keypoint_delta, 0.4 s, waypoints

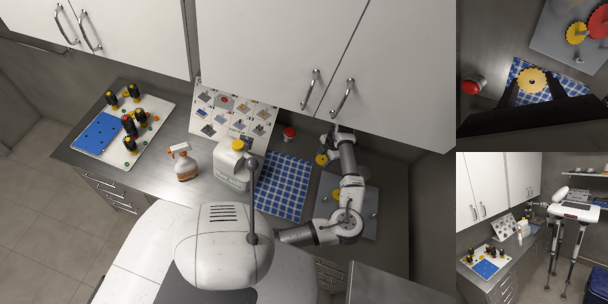R 445 971 578, 1 100 2, 27 2 -96, 54. Base. Camera 1124, 2 85 53, 100 -3 0

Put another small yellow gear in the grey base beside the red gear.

R604525374473500473522499524 B500500500
